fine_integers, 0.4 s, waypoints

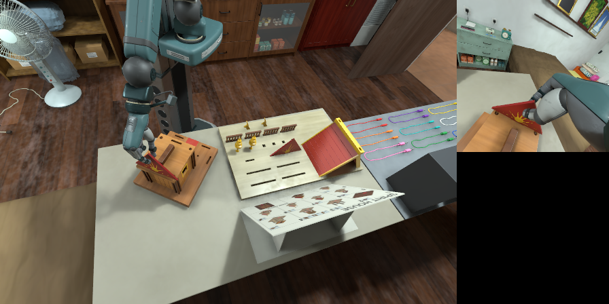R 269 -591 1047, 25 -3 -97, -2 -100 2, 2, tips 15 34 124, 16 58 126, 7 45 63. Base. Camera 578 -801 1588, -17 52 -84, 90 42 8
26938,-59146,104701,30896,-210,3961,248,1507,3387,12427,1582,5812,12553,654,4458,6321,0,0,0

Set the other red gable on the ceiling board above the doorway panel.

26939,-59157,104725,30879,-238,3933,1121,1507,2809,12429,1535,6505,12558,660,4252,7232,-3,0,-1
